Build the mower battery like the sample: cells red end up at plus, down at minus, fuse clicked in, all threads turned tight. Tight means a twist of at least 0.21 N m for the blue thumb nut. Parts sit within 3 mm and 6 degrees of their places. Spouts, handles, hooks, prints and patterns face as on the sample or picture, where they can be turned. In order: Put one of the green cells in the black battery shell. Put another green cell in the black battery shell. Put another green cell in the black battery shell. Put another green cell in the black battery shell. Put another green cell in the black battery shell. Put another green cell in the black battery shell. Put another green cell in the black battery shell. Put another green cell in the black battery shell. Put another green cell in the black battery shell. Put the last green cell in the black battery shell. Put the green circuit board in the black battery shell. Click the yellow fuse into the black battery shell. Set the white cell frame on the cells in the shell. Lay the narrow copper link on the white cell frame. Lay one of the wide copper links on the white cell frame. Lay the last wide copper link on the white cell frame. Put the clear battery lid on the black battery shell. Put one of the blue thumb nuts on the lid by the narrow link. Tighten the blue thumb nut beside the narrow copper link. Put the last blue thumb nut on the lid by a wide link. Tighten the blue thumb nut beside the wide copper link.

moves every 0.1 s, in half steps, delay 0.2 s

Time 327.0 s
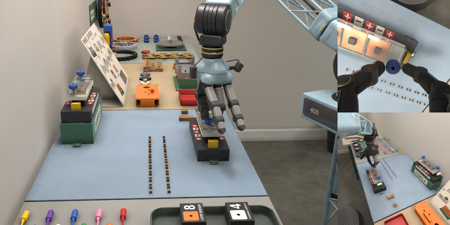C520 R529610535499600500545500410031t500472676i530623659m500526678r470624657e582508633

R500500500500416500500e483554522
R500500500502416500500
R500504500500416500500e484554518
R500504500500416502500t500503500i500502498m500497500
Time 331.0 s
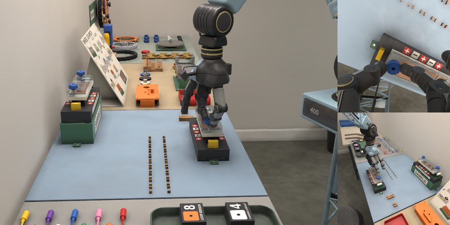C520 R528611536499600500463500593022t500476676i530594676m500521677r470597676e600462581

R500498500500588500500
R502500502500588500500t500506498m500492497
R500500500500586500500t500499500m500499500e508490463
R502498500500584500500m500501500
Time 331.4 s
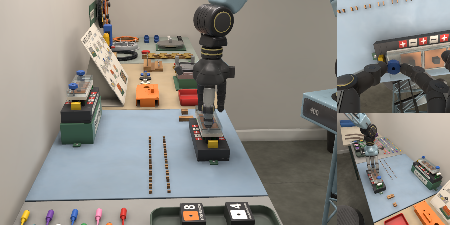C520 R528611536499600500523500597022t500476676i530594676m500521677r470597676e601459572

R502500500500580500500t500499500
R500500500500560500500t500499500m500501500e502494481
R500500500500530500500i500502499r500502499
Rt500497500i500504498m500502500r500503498
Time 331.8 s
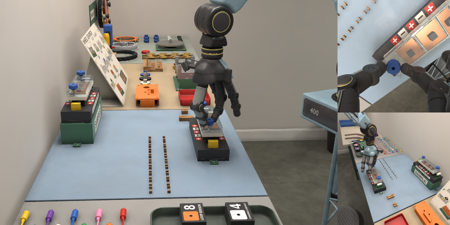C520 R529611535499600500572501569026t500474676i530594676m500523678r470597676e603457564

Rm500502500
Rr500502499
R500500500500496500500i500511494r500511494
R500498500500472500500i500518490m500501500r500516490
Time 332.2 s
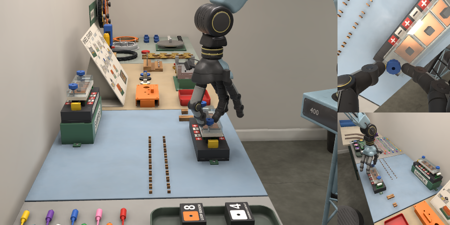C520 R528611536499600500577501564030t500472676i530597674m500525678r470600674e603457564

R500496500500444500500r500516489
R500498502500422500500i500516489r500513490e498506529
R500500502500416500500i500511492r500510492
R498500500500412500500i500508493r500507494e492510539
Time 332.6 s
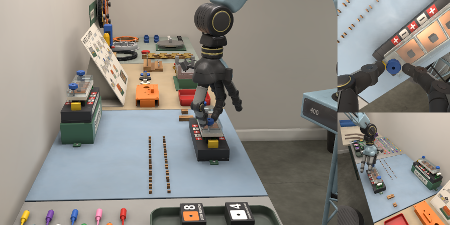C520 R528610536499600500559501581032t500471676i530614665m500526678r470615665e603457565

R498498498500412500500i500504496
R500500500500412500500i500501499r500502498e492512545
R500500502500414500500i500505496
R500500500500414500500i500505496r500501499e491518551
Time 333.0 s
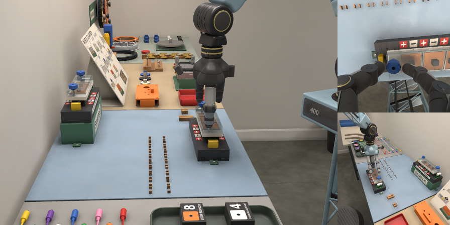C520 R528610536499600500501500600032t500471676i530620661m500526678r470623658e602459572

R500500498500414500500
R500500498500414500500e489524558
R500500500500414500500
R500500500500414500500e486530563
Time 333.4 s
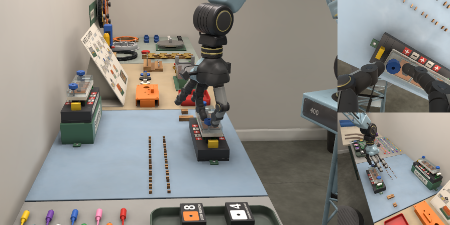C520 R528610536499600500444500583032t500471676i530624658m500526678r470624657e600462581

R500500500500412500500
R500500500500412500500e482538566
R500500498500414500500
R500500498500414500500e478546567
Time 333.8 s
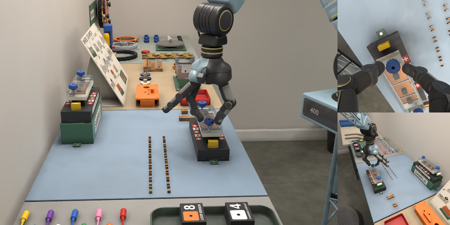C520 R528610536499600500406499535032t500471676i530623658m500526678r470625657e597467593

R500500498500414500500
R500500500500414500500e478552565
R500500500502414500500
R500500500502412500500e476556557
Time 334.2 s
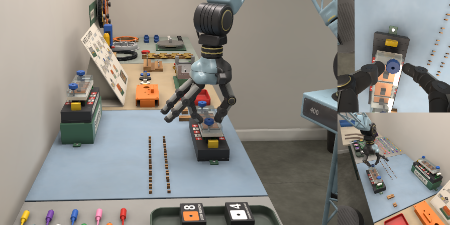C520 R528610536499600499403499476032t500471676i530623658m500526678r470625657e594476606

R500502500502412500500
R502502500500414498500e477560552
R502500498500414498500
R501500498500414500500e478560546
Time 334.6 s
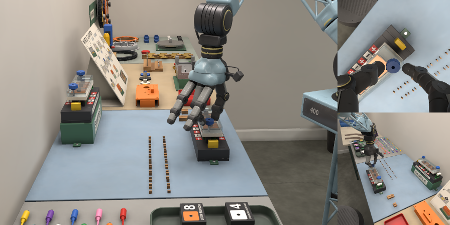C520 R528610536499600500435499424032t500471676i530623658m500526678r470625657e589487618

R500500500500414500500
R502502500502414500500e478558538
R500500500502412500500
R502500498500412500500
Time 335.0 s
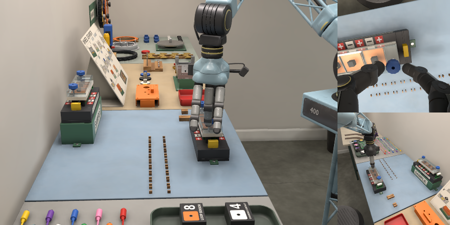C520 R528610536499600499489499401032t500471676i530623658m500526678r470625657e585498627

R500500500500414500500e480554529
R500500500500414500500
R500500500502412500500e479556525
R502500500502412500500
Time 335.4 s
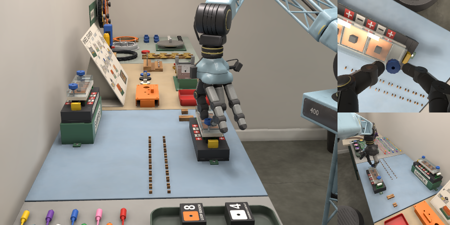C520 R528610535499600500548500412032t500471676i530623658m500526678r470625657e582510634

R502502500500414500500e482554521
R500502500500414500500
R500502502500414500500t500502500m500498500e483554516
R500502500502418500500t500506500m500495500
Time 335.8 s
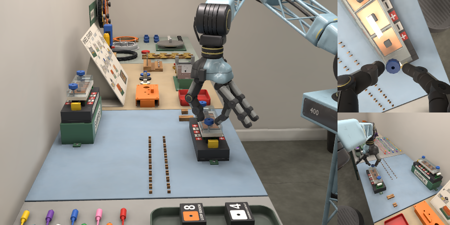C520 R529610536500600500590500456032t500471676i530623658m500526678r470625657e578520639

R500502500500428500500e486544509
R498500500500454502500t500506500m500495500
R500500500500486500500t500501500m500499500
R502500500500526500500t500505498i500500499m500492497r500498502
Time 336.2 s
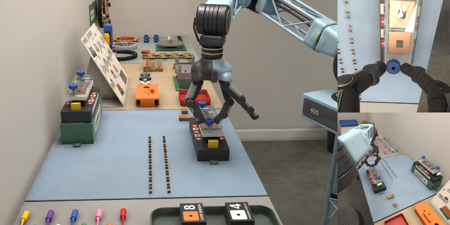C520 R528610536500600499600500509025t500474676i530623658m500523678r470625657e575530641

R502502498500558500500t500509496i500496503m500486494r500495505e508468490
R502500500500578500500t500512495i500492506m500482493r500493506
R500500498500586500500i500492506r500492506e513454485
R500498500500588500500t500512496i500495504r500492506
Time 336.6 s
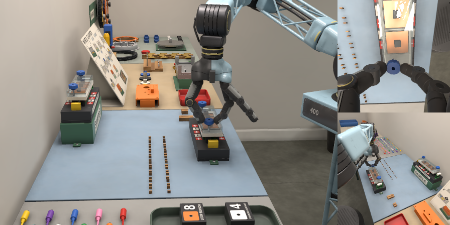C520 R529611536499600500599501487023t500475676i530618663m500521677r470622659e576528641

R500498500500588500500i500498501r500492506e514450482
R500498498500588500500r500492505
R500500498498588500500i500499500r500492505e518450481
R500498498498586500500i500495503r500492505
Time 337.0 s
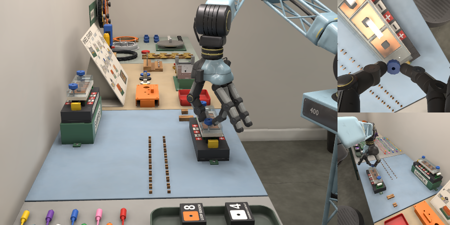C520 R528610536499600500574501432022t500476676i530609670m500521677r470613666e578518637

R500498500500586500500i500493504r500492505e519450475
R500498498500588500500i500493504r500492505
R500498498500588500500r500492504e518448469
R500498500498588500500i500496502
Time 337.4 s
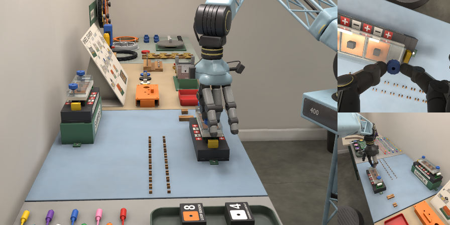C520 R528611535500600500522500402022t500476676i530604672m500521677r470603672e582507632

R498500500498586500500e519448465
R500498500500586500500i500497501r500497501e520444461
R498498498500588500500
R498498500500588500500i500497501e522446454
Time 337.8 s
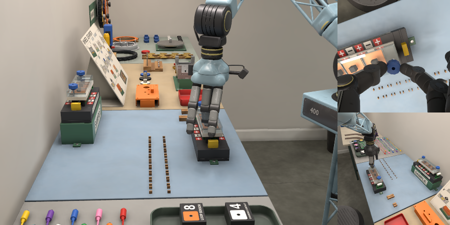C520 R528611535499600500462500408022t500476676i530599675m500521677r470596676e586496626

R500498500500588502500i500497501
R500500500500586500500e519450450
R500498500498588500500
R498500500498588500500e521454448
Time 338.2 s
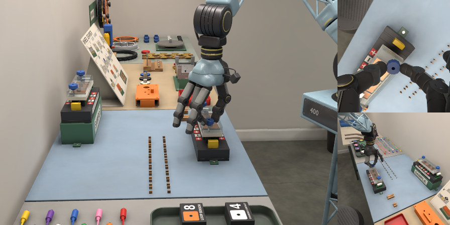C520 R528611536499600500415500447022t500476676i530596676m500521677r470594676e590485616

R500498500500588502500
R500500500500586500500e519456440
R500498502500586500500e518458443
R500498502498588500500
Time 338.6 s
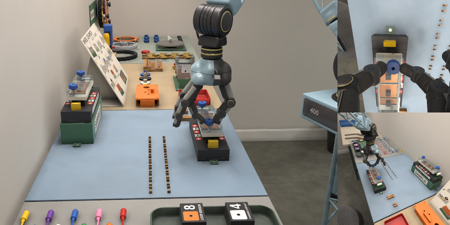C520 R528611536499600500400499505022t500476676i530595676m500521677r470594676e594475604

R500498500500588500500e517462439
R500500500500588500500
R500500502500586500500e515472441
R500498502500586502500
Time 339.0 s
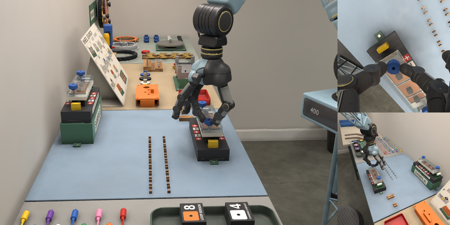C520 R528611536500600500421500562022t500476676i530595676m500521677r470594676e597467592

R500500502500588502500e513478448
R500500500500588500500
R500498500500588500500
R500498500500586500500e510486455
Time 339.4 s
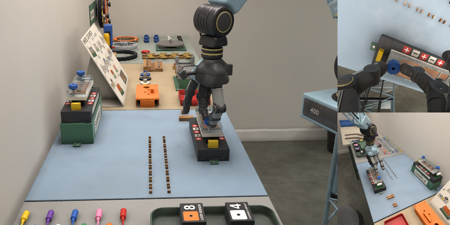C520 R528611536499600500471500596022t500476676i530595676m500521677r470594676e600461580

R502498500500586500500t500509497m500488496
R500500502500586500500t500503499m500496499
R502500500500586500500t500499500m500501500e506490464
R502500500500582500500
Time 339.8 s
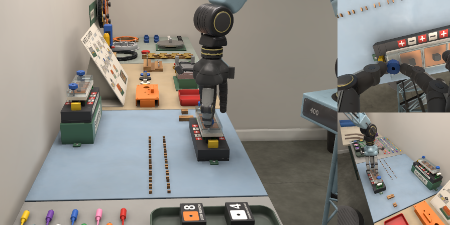C520 R528611536499600500531501595022t500476676i530595676m500521677r470594676e602459571

R500500500500574500500t500499500
R500500500500546500500t500499500m500501500
R500500500500518500500t500498500m500503500
hold
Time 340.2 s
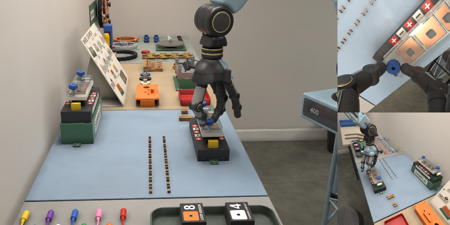C520 R528611536499600500576501565026t500474676i530595676m500523678r470594676e603457564

Rt500498500
Ri500504498r500504498
R500498500500484500500i500515492r500515492e500502510
R500496500500456500500i500520488m500501500r500520489
R500496502500432500500i500520488r500520488
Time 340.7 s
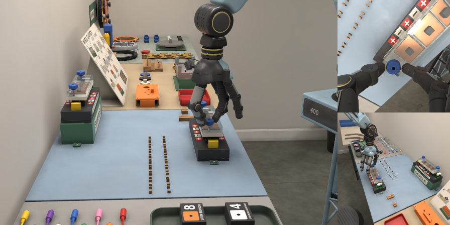C520 R528611536499600500578501563031t500472676i530595676m500525678r470595676e603457563

R500498500500420500500i500516489r500516488e497506531
R500500500500414500500i500510492r500511491
R498500500500412500500i500505495r500507494e491510541
R500500500500412500500i500503497
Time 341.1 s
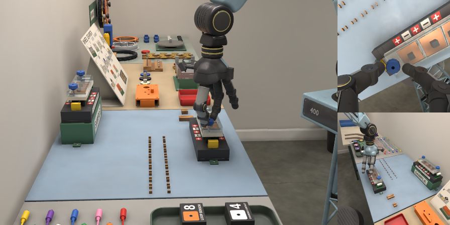C520 R528610536499600500547500588032t500471676i530619662m500526678r470617663e603457567

R500500498500414500500i500503497e492514545
R500500500500414500500i500503497r500501499
R498500500500414500500i500503497e490520554
R500500500500412500500i500503497
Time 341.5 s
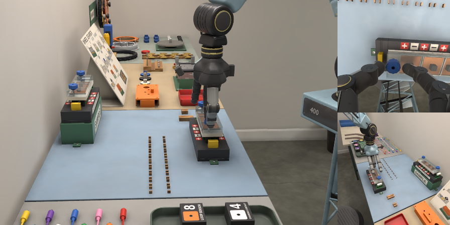C520 R528610536499600500487500599032t500471676i530620661m500526678r470624657e601460575

R500500500500412500500i500503497e487526560
R500500500500414500500i500503497
R500500500500414500500i500503497e484534565
R500500500500414500500
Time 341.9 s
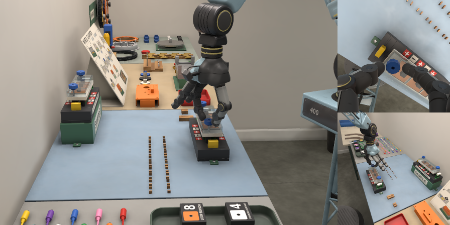C520 R528610536499600500432499573032t500471676i530618663m500526678r470624657e599464586

R500500500500412500500e481542568
R500500498502412500500
R500500498502414500500i500506495e478548565
R500500500500414500500
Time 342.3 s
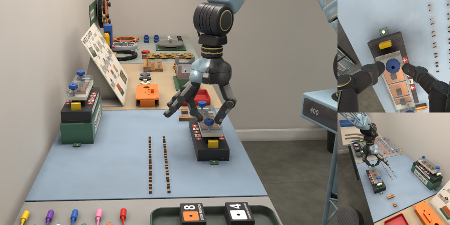C520 R528610536499600500402499521032t500471676i530616665m500526678r470625657e596471599

R500500500500414498500
R500500500500412498500i500505496e476554557
R500502498502414500500i500505496e476556555
R502502500500414500500i500505496
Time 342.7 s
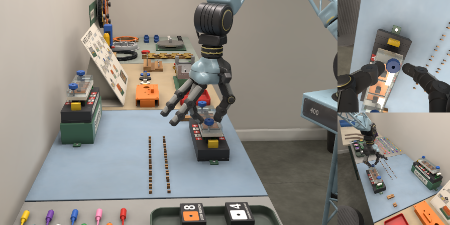C520 R528610536499600500408499462032t500471676i530618663m500526678r470625657e592480611

R502500500500414500500i500504496e478556548
R500500498500412500500i500503497
R500500500500412500500e477558542
R502502500502412500500
